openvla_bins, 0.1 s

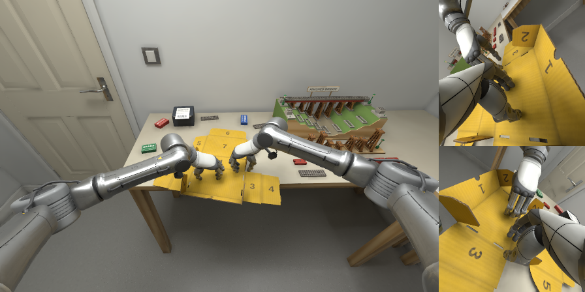R 99 98 783, 8 74 67, -98 -6 18, 32, tips 15 26 134, 26 75 135, 7 73 135, -12 74 131. L -45 132 776, -1 64 77, -98 14 -12, 56, tips 13 -15 134, 25 -88 135, 6 -88 135, -11 -89 131. Base. Camera 1480, 0 -75 -66

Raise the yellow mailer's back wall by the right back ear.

130 125 125 125 127 128 78 128 128 128 128 128 128 128 128 128 128 128 128 128 128 128 128 128 128 142 128 128 128 128 128 128 128 128 128 128 128 128 128 128 128
